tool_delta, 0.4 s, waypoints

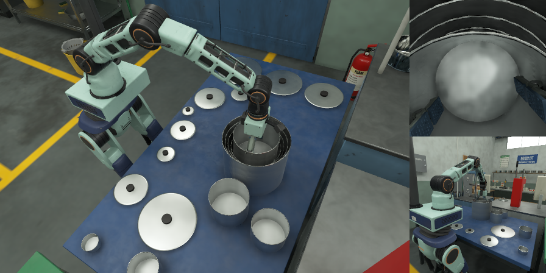R 113 822 610, 0 100 0, -41 0 -91, 114. Base. Camera 971, -7 77 64, 100 9 0

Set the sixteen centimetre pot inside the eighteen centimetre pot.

R500499561500500500505 B500500500
